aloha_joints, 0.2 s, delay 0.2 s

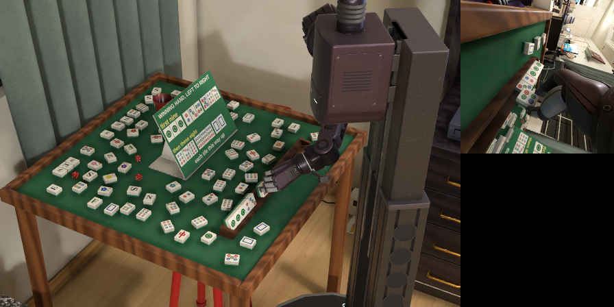R joints -32 38 -52 113 98 51 -148, 217 -131 74, 69 -48 -54, 57 82 0, 13, tips 13 21 104, 12 56 105, 5 38 53, -9 36 47, -18 35 43. Torso joints 773. Base. Camera 476 1558 1367, -8 -82 -57, -100 10 0
[-0.557, 0.658, -0.910, 1.978, 1.713, 0.885, -2.580, 0.17, 0.013, 0.021, 0.104, 0.012, 0.056, 0.105, 0.005, 0.038, 0.053, -0.009, 0.036, 0.047, -0.018, 0.035, 0.043, 0.773, 0.000, 0.000, 0.000]

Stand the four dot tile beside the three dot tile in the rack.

[-0.515, 0.629, -0.909, 1.891, 1.697, 0.859, -2.528, 0.00, 0.015, 0.038, 0.099, 0.016, 0.038, 0.100, 0.005, 0.037, 0.053, -0.009, 0.035, 0.047, -0.018, 0.035, 0.043, 0.773, 0.000, 0.000, 0.000]
